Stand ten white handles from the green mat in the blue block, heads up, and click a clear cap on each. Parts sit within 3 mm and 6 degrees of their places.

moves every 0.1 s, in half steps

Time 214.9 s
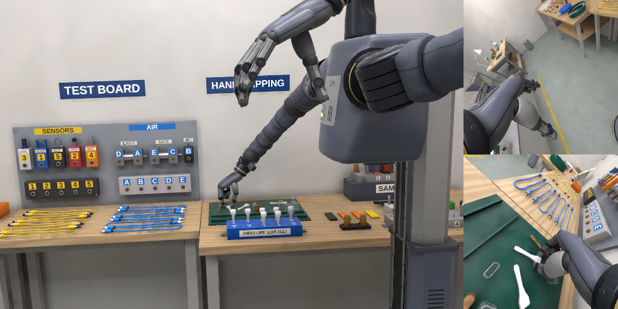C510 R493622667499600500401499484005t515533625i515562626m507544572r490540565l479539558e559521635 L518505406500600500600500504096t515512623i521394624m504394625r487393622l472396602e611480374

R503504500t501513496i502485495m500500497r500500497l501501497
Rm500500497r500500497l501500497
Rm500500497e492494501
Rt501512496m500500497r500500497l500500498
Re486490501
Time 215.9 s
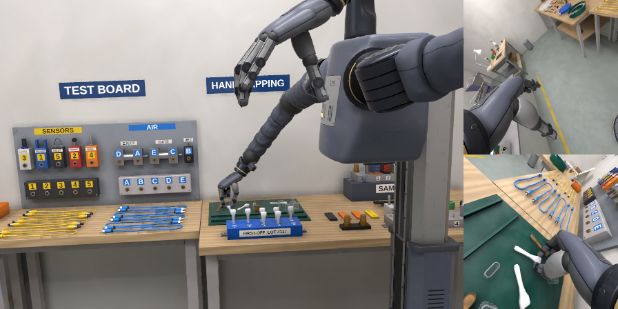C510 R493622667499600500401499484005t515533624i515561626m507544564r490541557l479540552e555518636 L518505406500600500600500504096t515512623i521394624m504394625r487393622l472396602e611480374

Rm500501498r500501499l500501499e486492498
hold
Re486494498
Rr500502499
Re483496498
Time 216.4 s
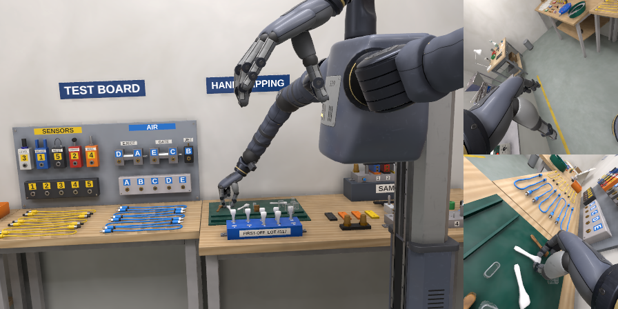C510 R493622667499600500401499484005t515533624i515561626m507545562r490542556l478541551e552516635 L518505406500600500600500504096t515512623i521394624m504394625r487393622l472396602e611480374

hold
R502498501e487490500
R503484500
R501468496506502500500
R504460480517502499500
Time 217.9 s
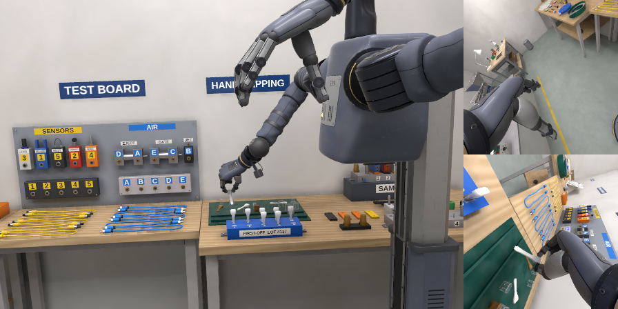C510 R495598635495580560401503489005t515533624i515561626m507545562r490543556l478541551e568499638 L518505406500600500600500504096t515512623i521394624m504394625r487393622l472396602e611480374

R504464400539504504500
R505464402540502503500
R505464402540502503500
R506464405540504503500
R506464407540504503500
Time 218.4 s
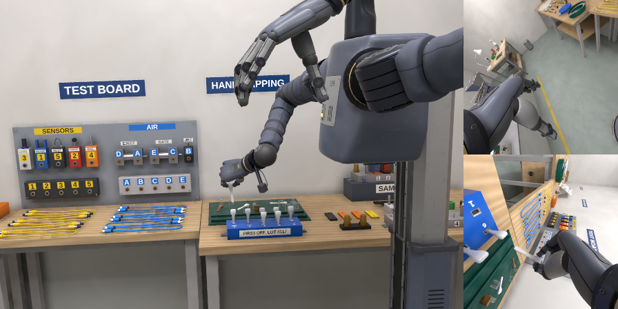C510 R497587610495555584400502492005t515533624i515561626m507545562r490543556l478541551e549516635 L518505406500600500600500504096t515512623i521394624m504394625r487393622l472396602e611480374

R500478423533500502500e430590453
R496500449521498503500e486588464
R502514476516502500500e534586476
R506516487513502500500e545578478
R505514485511502502500e539568476
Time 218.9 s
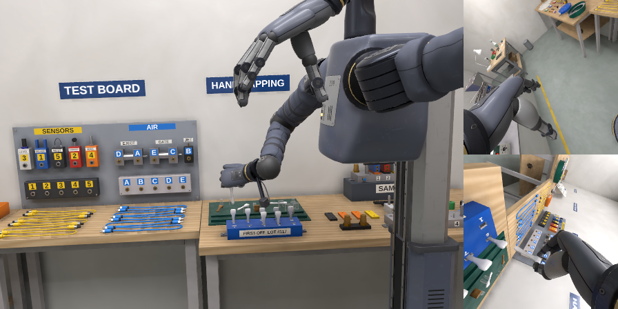C510 R497585598495537593400502493005t515533624i515561626m507545562r490543556l478541551e547538626 L518505406500600500600500504096t515512623i521394624m504394625r487393622l472396602e611481374

R502514483511502502500e533560473
R500514482510500501500e526550472
R500518479513500500500e523552467
R502530464523500501500e526576446
R505544454531502503500e528590424
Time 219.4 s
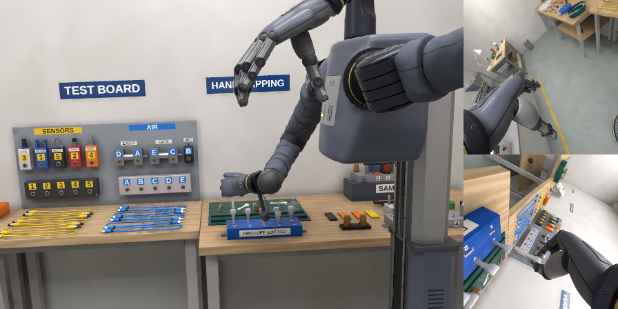C510 R497590592495524597400502495005t515533624i515561626m507545562r490543556l478541551e554554617 L518505406500600500600500504096t515512623i521394624m504394625r487393622l472396602e611481374

R504552456536502504500e522580422
R502550464531502503500e512556434
R500538479520500501500e510534458
R501524493e513516479
R502512501
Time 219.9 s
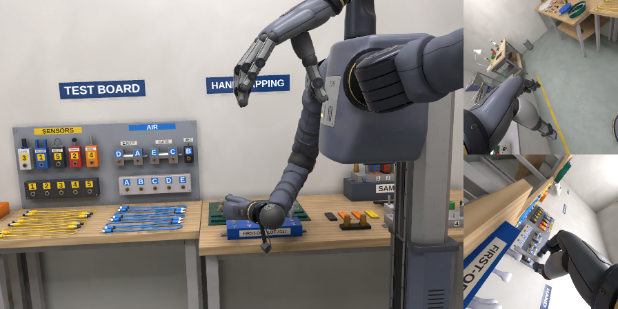C510 R498600585497502600400501497005t515533624i515561626m507545562r490543556l478541551e559568602 L517505406500600500600500504096t515512623i521394624m504394625r487393622l472396602e611481374

hold
hold
hold
R500500500499500502500
R501502498500502506500
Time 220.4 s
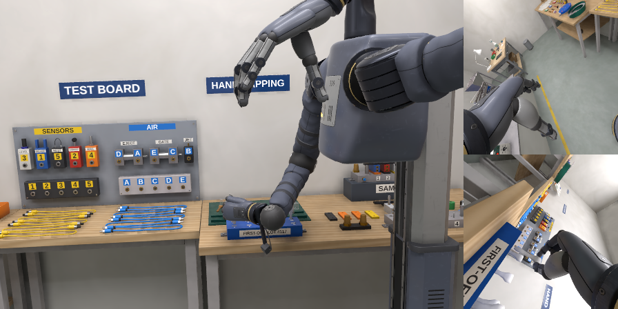C510 R498600585497503600400500497005t515533624i515561626m507545562r490543556l478541551e559568602 L518505406500600500600500504096t515512623i521394624m504394625r487393622l472396602e611480374

R501506498501502508500e512510486
R501510498
R501512498500500503500
R500510500e509508492
R500512500e513508490
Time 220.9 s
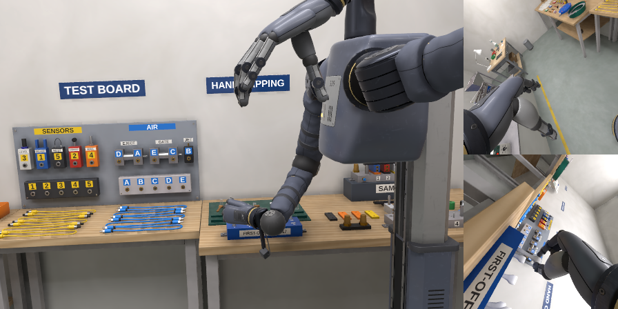C510 R498603585498502600400496498005t515533624i515561626m507545562r490543556l478541551e561570600 L518505406500600500600500504096t515512623i521394624m504394625r487393622l472396602e611481374

R502512501e509506492
R500510500e505504494
R500512500e507504492
R500512500e507504492
R500512500e507504492
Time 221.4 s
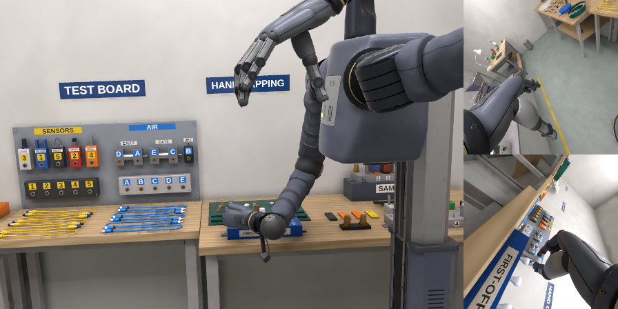C510 R498606585497502600400496498005t515533624i515561626m507545562r490543556l478541551e563571598 L518505406500600500600500504096t515512623i521394624m504394625r487393622l472396602e611480374

R500512500e507504492
R500512500e507504492
R500512500e507506492
R500508500
R500504500
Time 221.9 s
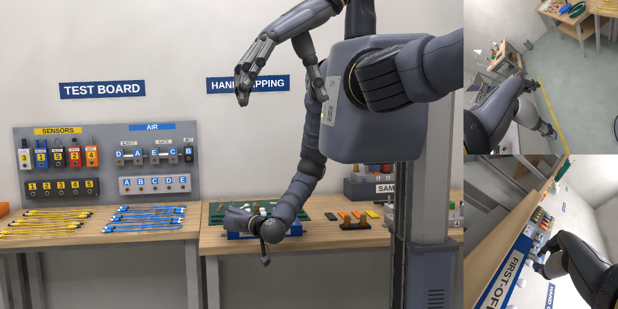C510 R498609585497502600400496497005t515533624i515561626m507545562r490543556l478541551e565573596 L518505406500600500600500504096t515512623i521394624m504394625r487393622l472396602e611481374

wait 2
Rt502510498i502489497
Rt501504499i501496499
Rt500499500i500501500e511504494
Rt500498500i500502500
Rt500497500i499503500
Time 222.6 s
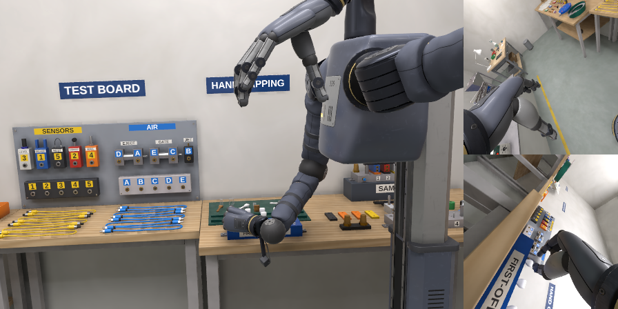C510 R498609585498502600400496498008t515531625i515563626m507545562r490543556l478541551e566573595 L518505406500600500600500504096t515512623i521394624m504394625r487393622l472396602e611481374

Rt500496500i499504500
Rt500493500i499508499m500500502r500499502l501498502
Rt500495500i500506499m500499507r500498506l500498505
Ri500503499m500499505r500499505l500499504
Rm499498508r500499503l499501504
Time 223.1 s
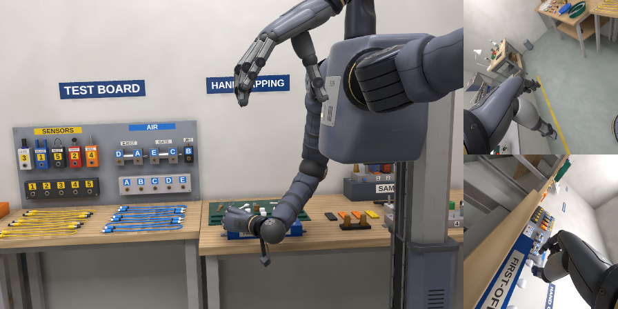C510 R498609585497502600400496498018t515524625i515570625m507544567r490541560l478540555e566573595 L518505406500600500600500504096t515512623i521394624m504394625r487393622l472396602e611481374

Rm499500506r500498504l501500504
Rl501499504
Rm500500502e511502494
R500496500m500500502r500500502
R501490498e518504494
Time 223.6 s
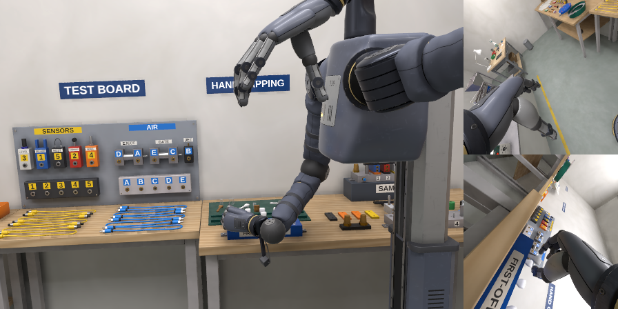C510 R498609585497502600400496498017t515524625i515570625m506543573r490539565l479539559e568573594 L518505406500600500600500504096t515512623i521394624m504394625r487393622l472396602e611480374

R500476500r500501501e524502497
R500464500e527500497
R500468500493502502500e525500495
R500482500486504504500e521504491
R500490500478506507500e523506485
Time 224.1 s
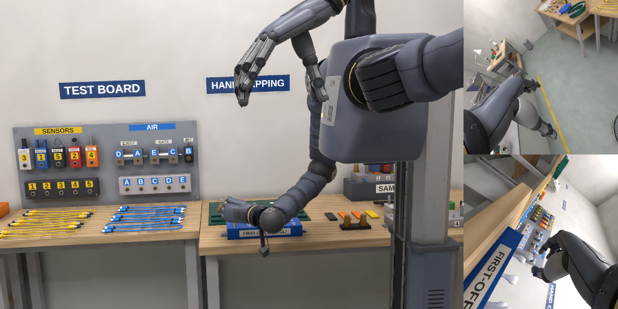C510 R498602585499508600400495499017t515524625i515570625m506543574r490540566l479539559e574574593 L518505406500600500600500504096t515512623i521394624m504394625r487393622l472396602e611481374

R499492502471508509500e528506479
R499490502468510510500e524504484
R500490503468510510500
R499490507467510511500
R501490514467510511500
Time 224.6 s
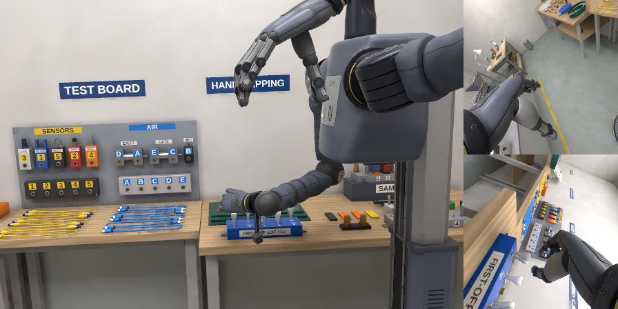C510 R498601585505536593401487511017t515524625i515570625m506543574r490540566l479539559e579575590 L518505406500600500600500504096t515512623i521394624m504394625r487393622l472396602e611480374

R504490530468510510500
R506490545468510510500
R510490562465510510500
R511492573465510510500
R513500583467510511500
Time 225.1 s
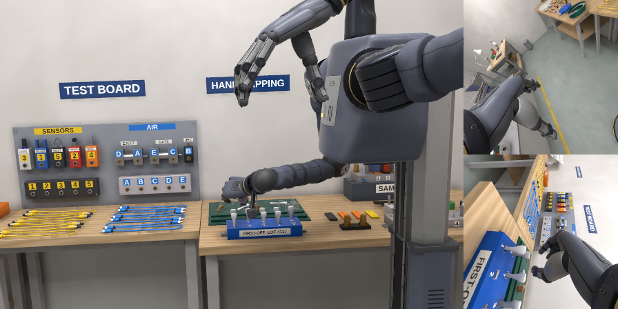C510 R500600598509563577404484524017t515524625i515570625m506543574r490540566l479539559e587568599 L518505406500600500600500504096t515512623i521394624m504394625r487393622l472396602e611480374

R514508588467510511500e541442559
R517514597468510510500
R518516602468510510500
R518518608468510510500
R517516609467510511500
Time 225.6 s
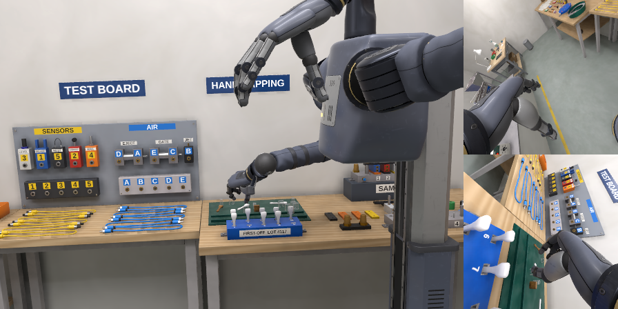C510 R505604623508584554409485538017t515524625i515570625m506543574r490540566l479539559e599552613 L518505406500600500600500504096t515512623i521394624m504394625r487393622l472396602e611480374

R520516609467510511500e535436533
R520516609467510511500e525440529
R517516607468510510500e513446527
R518516602468510510500
R517518597467510511500e498462524
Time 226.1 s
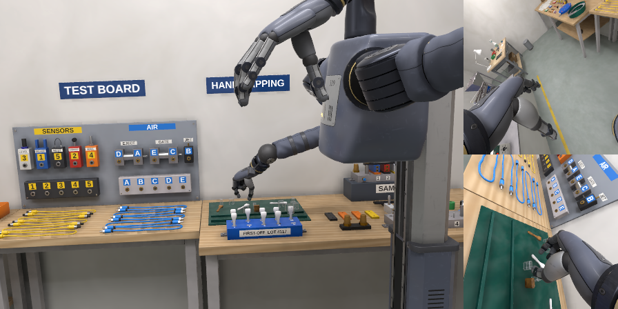C510 R509609650504597525414491550017t515524625i515570625m506543574r490540566l479539559e604536621 L518505406500600500600500504096t515512623i521394624m504394625r487393622l472396602e611480374

R515518590467510511500e490474521
R514518578467510511500e480480520
R512518569467510511500e473478522
R510518556472510508500e470486519
R506518542481508507500e474502512
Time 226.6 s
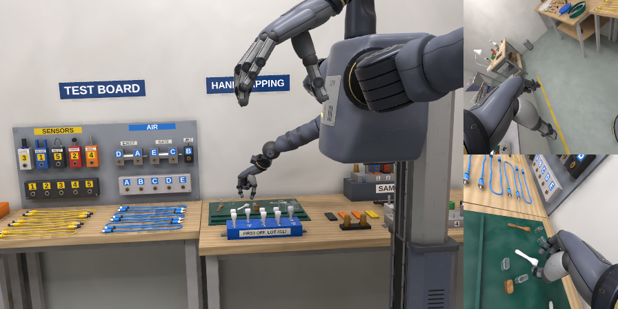C510 R513614669496600496419499559017t515524625i515570625m506543574r490540566l479539559e599530626 L518505406500600500600500504096t515512623i521394624m504394625r487393622l472396602e611480374

R503512521489504504500e486506504
R502504507
hold
hold
R500516497
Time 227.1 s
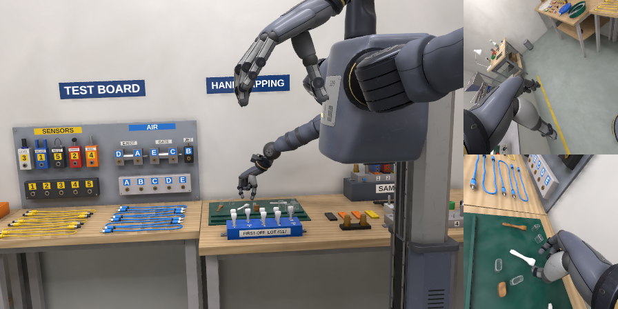C510 R513615672494599492420500560017t515524625i515570625m506543574r490540566l479539559e597530627 L518505406500600500600500504096t515512623i521394624m504394625r487393622l472396602e611481374

R497530497
R498532499
R498524499502498501500
R500518500
R501512498
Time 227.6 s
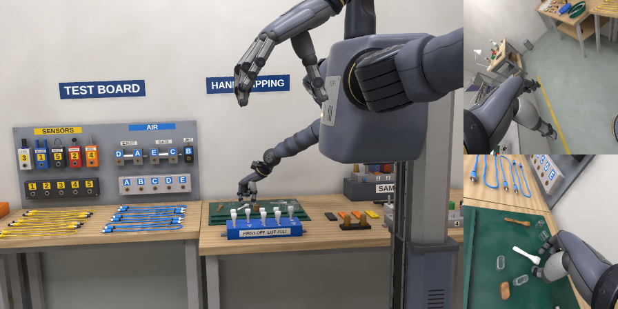C510 R512622672494599492420500560017t515524625i515570625m506543574r490540566l479539559e594534626 L518505406500600500600500504096t515512623i521394624m504394625r487393622l472396602e611481374

hold
hold
hold
Rt500504500i500496500
Rt500505500i500495500
Ri500495500
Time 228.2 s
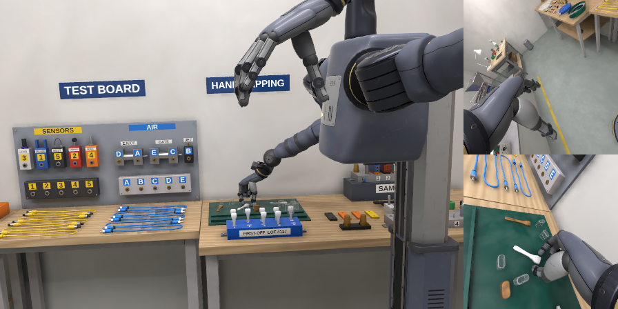C510 R513622671494599492420500560014t515526625i515567625m506543574r490540566l479539559e594534626 L518505406500600500600500504096t515512623i521394624m504394625r487393622l472396602e611481374

Rt500506500i500495500
R499504502t500506500i501495500
Rt500507499i501495500
Rt500509499i501495500
Rt500509499i500495500
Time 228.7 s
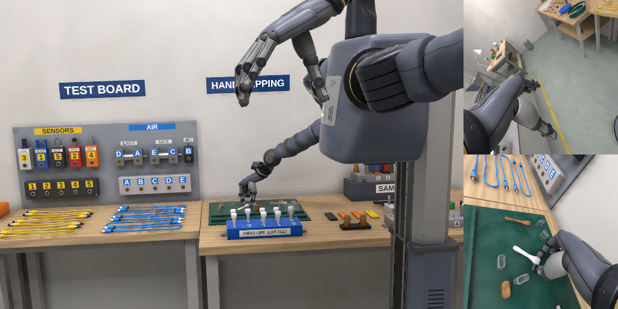C510 R513622671494599492420500560008t515528625i516560626m506543574r490540566l479539559e594534626 L518505406500600500600500504096t515512623i521394624m504394625r487393622l472396602e611481374

Rt500508499i500495500
Rt500507498i500496499m500500499
Rt501512497i501492497m500500497r500500498l500500498
Rt501515495i502489495r500500497
R499502502i502490496m500500497l501500497
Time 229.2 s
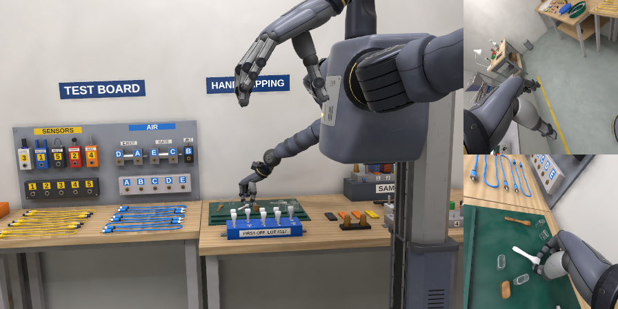C510 R513622671494599492420500560006t515529625i516558625m506543572r490540563l479539558e594534626 L518505406500600500600500504096t515512623i521394624m504394625r487393622l472396602e611481374

R499488502t501516495i502489496m500500497r500500497
R498472499t501515496m500500497r500500497l501501497
R500462484508496497500m500500497e526492494
R499458470518492494500i502487496m500500497r500500497l500500498e538512477
R500456457528490492500m500500497l500500498
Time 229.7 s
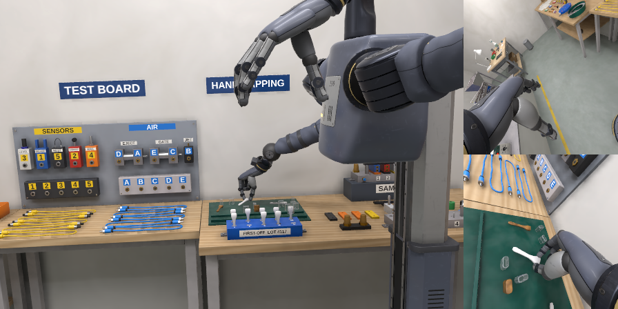C510 R513614668497600501418497556005t514531625i516560626m506544568r491540560l479540554e599534624 L518505406500600500600500504096t515512623i521394624m504394625r487393622l472396602e611481374

R496456449535488490500m500500497r499501497l500500498
R495460441536488489500
R496462434536488489500t503513497m500500497l500501499
R499464425536486489500
R498464419536486489500m500501498r500501499l500501499
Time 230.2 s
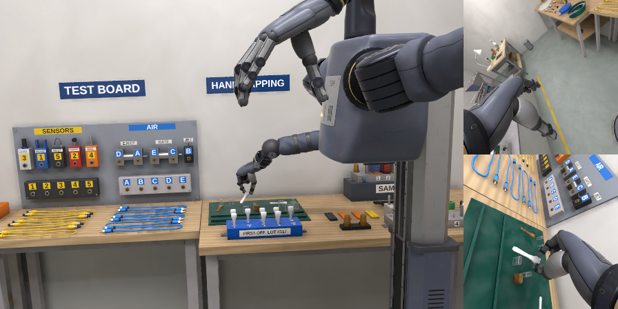C510 R512604651504594533411489544005t515531625i516559626m506544564r490541557l478541552e609543613 L518505406500600500600500504096t515512623i521394624m504394625r487393622l472396602e611480374

R496464412536486489500
R496466410536488489500e506528471
R497466408536488489500r500502499l500501499
R497466408535486487500
R497466405535486487500
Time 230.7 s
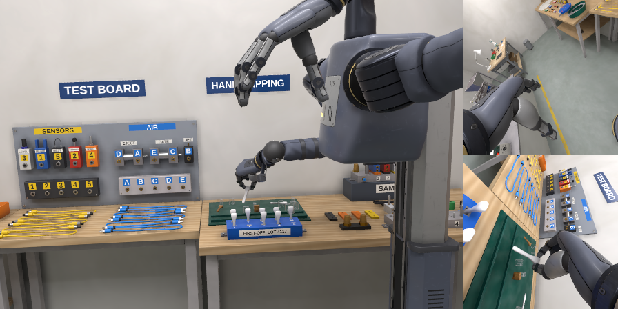C510 R512594628508578562405486529006t515531625i516559626m506545563r490543556l478542551e611551605 L518505406500600500600500504096t515512623i521394624m504394625r487393622l472396602e611481374

R497466405536488489500
R497466408536488489500e474534481
R497468411536486489500e470534482
R498468416536486489500e470536477
R500474421535488487500e471540470
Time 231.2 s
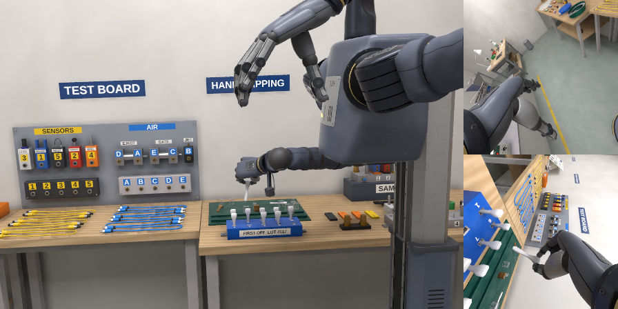C510 R511584605505553585401489513006t515531625i516559626m506545563r490543556l478542551e605561598 L518505406500600500600500504096t515512623i521394624m504394625r487393622l472396602e611481374

R500504426535488487500e475536465
R499536431536488489500e482532463
R500550439536486489500
R500552448535486487500
R501554459530488489500
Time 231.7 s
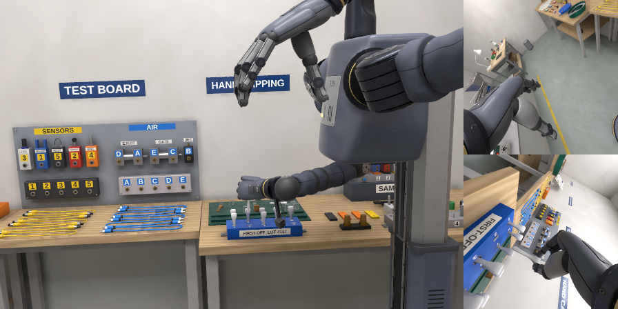C510 R511592589499522597400498499006t515531625i516559626m506545563r490543556l478542551e600569589 L518505406500600500600500504096t515512623i521394624m504394625r487393622l472396602e611481374

R500550469525490492500
R500538482514494496500
R500524494
R500512500
hold
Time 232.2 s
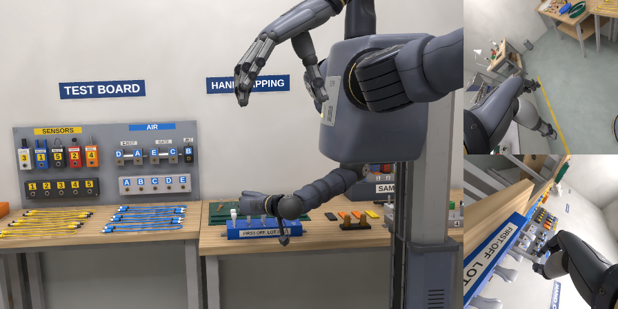C510 R511599586496513599400500496006t515531625i516559626m506545563r490543556l478542551e598571586 L518505406500600500600500504096t515512623i521394624m504394625r487393622l472396602e611481374

hold
hold
R500502500
R500506500504500501500
R500510500
R500512500503500500500
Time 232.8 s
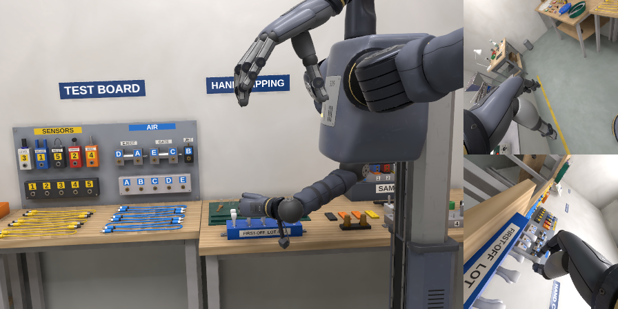C510 R511600586496512599400500496006t515531625i516559626m506545563r490543556l478542551e598571586 L518505406500600500600500504096t515512623i521394624m504394625r487393622l472396602e611481374

R500512500
R500512500
R500512500
R500512500
R500512500
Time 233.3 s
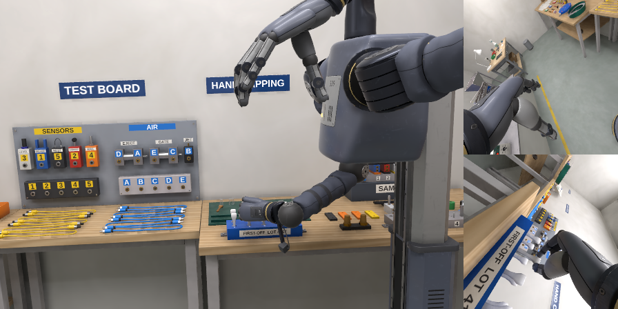C510 R511604586496511599400500496006t515531625i516559626m506545563r490543556l478542551e597572585 L518505406500600500600500504096t515512623i521394624m504394625r487393622l472396602e611481374

R500512500
R500512500
R500512500
R500512500
R500510500
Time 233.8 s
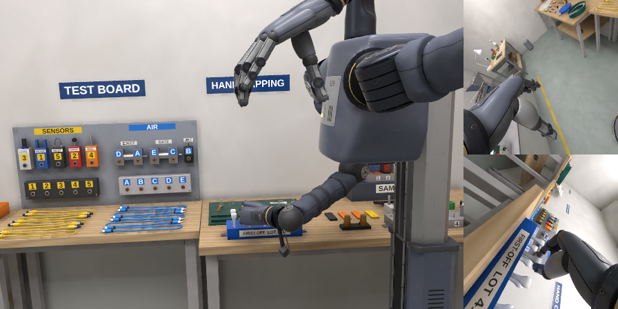C510 R511607586496511599400500496006t515531625i516559626m506545563r490543556l478542551e597572584 L518505406500600500600500504096t515512623i521394624m504394625r487393622l472396602e611481374

R500510500
R500508500
hold
hold
Rt501511497i501489497
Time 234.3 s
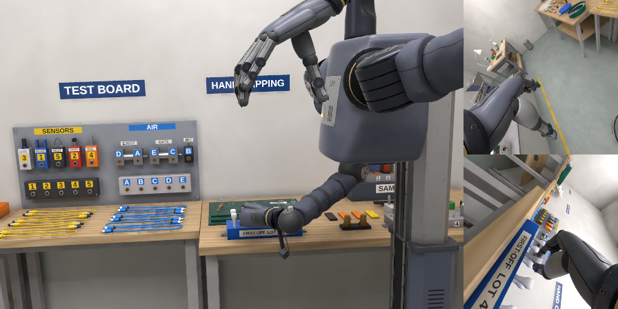C510 R511608585496511599400500496006t515531625i516559626m506545563r490543556l478542551e597573584 L518505406500600500600500504096t515512623i521394624m504394625r487393622l472396602e611481374

Rt500504499i500496499
Rt500499500i500501500
Rt500498500i500502500
Rt500497500i500503500
Rt501496500i500504500
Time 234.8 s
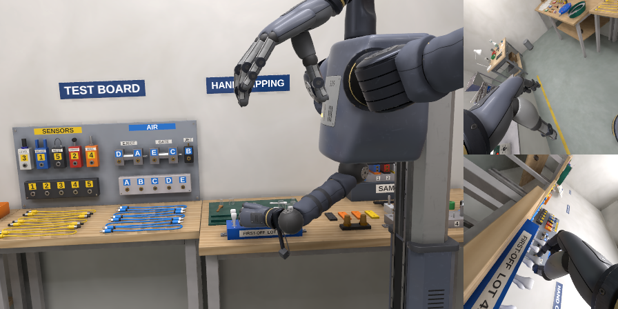C510 R511608585496511599400500496010t514528625i516562626m506545563r490543556l478542551e597573584 L518505406500600500600500504096t515512623i521394624m504394625r487393622l472396602e611481374

Rt501495499i500506499m500501503r500499502l500499501
Rt501498499i500504499m500500505r500498506l501498505
Rm500499508r500498504l500498504
Rt500501500m500499505r500497504l501498506
Rr500498504
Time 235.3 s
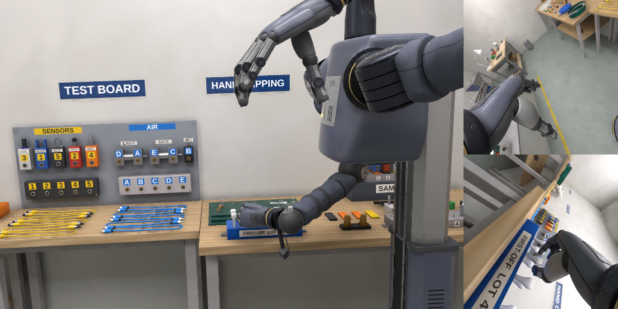C510 R511608586496511599400500496015t515526624i516567625m507544570r490540561l478539556e597573584 L518505406500600500600500504096t515512623i521394624m504394625r487393622l472396602e611481374

Rm500500502l501500504
R500498500t500501500l500500502
R500494500m500500502r500500502
R500490500m500500502r500501501l500500501
R500478500i499500500r500501501
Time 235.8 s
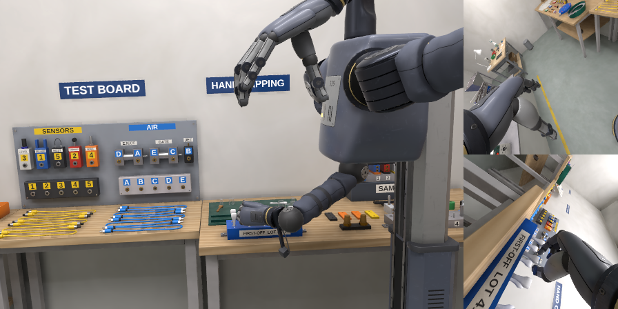C510 R511606585496511599400500496014t515526624i516567625m507544573r490540565l478539559e597572584 L518505406500600500600500504096t515512623i521394624m504394625r487393622l472396602e611481374

R502468501m500500502r500501501
R502470507495504506500
R505482515490510512500
R509488523484516518500e502498501
R512490529483520523500e504498501
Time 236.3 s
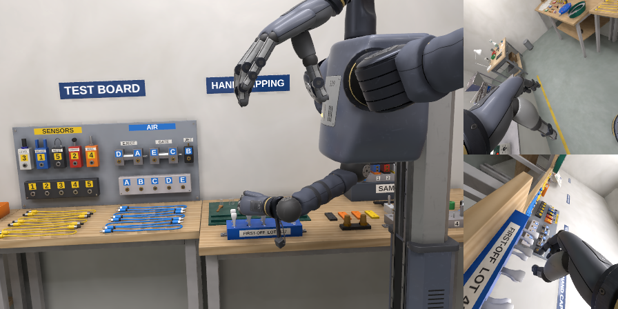C510 R512601589502520598401490504014t515526624i515567625m507544574r490540566l478539560e599571585 L518505406500600500600500504096t515512623i521394624m504394625r487393622l472396602e611481374

R514490533481522526500e508496499
R516492537478522526500
R519492543478522526500
R522492548479522524500
R524494552481522526500
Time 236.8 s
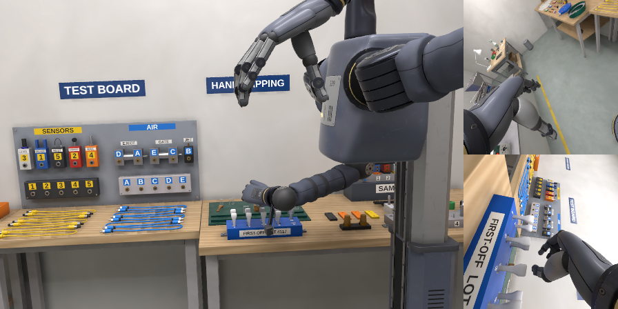C510 R518600600515541590408471528014t515526624i515567625m507544574r490540566l478539560e602569586 L518505406500600500600500504096t515512623i521394624m504394625r487393622l472396602e611480374

R524496555481522526500
R526500559479522524500
R527506560479522524500
R529508562481522526500e527476515
R532508564481522526500e527474515
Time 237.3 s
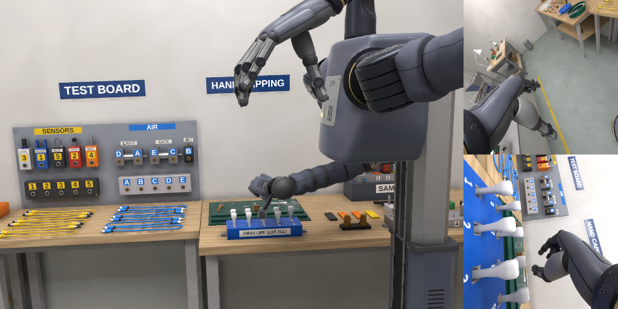C510 R525601615520561577425459552014t515526624i515567625m507544574r490540566l478539560e609564589 L518505406500600500600500504096t515512623i521394624m504394625r487393622l472396602e611480374

R532508567479520524500e529474512
R532510567478520526500e530474508
R532510567479522527500e527474505
R534510568481522526500e526476504
R534510568479522524500e524478502
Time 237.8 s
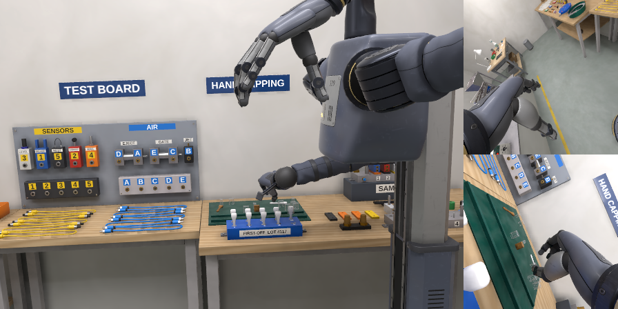C510 R534605633517579560448456573014t515526624i515567625m507544574r490540566l478539560e617557591 L518505406500600500600500504096t515512623i521394624m504394625r487393622l472396602e611480374

R534508568479522524500e523478501
R534508568479522524500e521480500
R533510566481522526500e518482500
R532510564481522526500
R532510564479520524500
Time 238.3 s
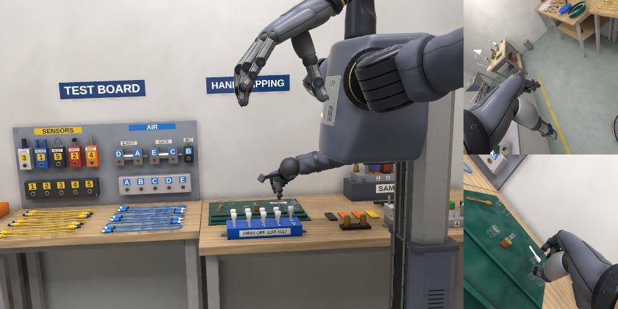C510 R542608650507591540474462589014t515526624i515567625m507544574r490540566l478539560e622552591 L518505406500600500600500504096t515512623i521394624m504394625r487393622l472396602e611480374

R532512561479520524500
R530512557479522527500
R528512553479522527500e505490507
R528510550479522524500
R525510548479522524500
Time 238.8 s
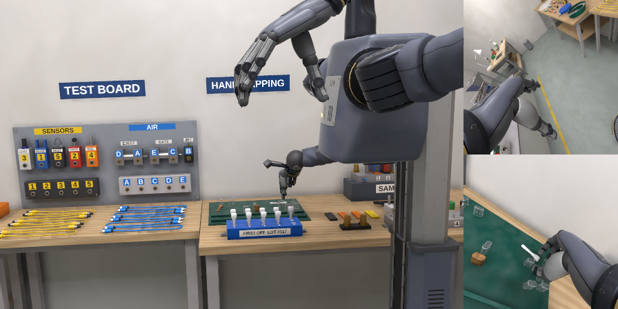C510 R549611664491597522500478598014t515526624i515567625m507544574r490540566l478539560e624549593 L518505406500600500600500504096t515512623i521394624m504394625r487393622l472396602e611480374

R523512544479522524500
R520512538481522526500
R518512534481520526500
R516514527483518520500
R513512522487514515500e498494511
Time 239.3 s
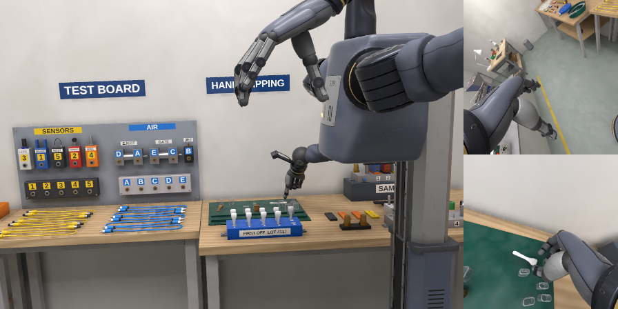C510 R554615672473596508521498598014t515526624i515567625m507544574r490540566l478539560e623548594 L518505406500600500600500504096t515512623i521394624m504394625r487393622l472396602e611480374

R508508512492508509500
hold
R500500500
hold
R498502499
R498514499
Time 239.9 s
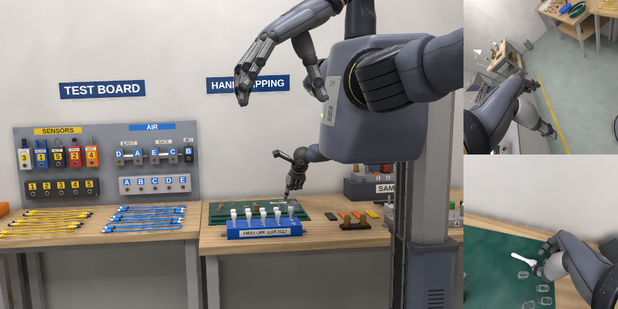C510 R554616673470595507523500597014t515526624i515567625m507544574r490540566l478539560e622548596 L518505406500600500600500504096t515512623i521394624m504394625r487393622l472396602e611481374

R498526499
R498530499502500501500
R498526499
R501518498
R500512500
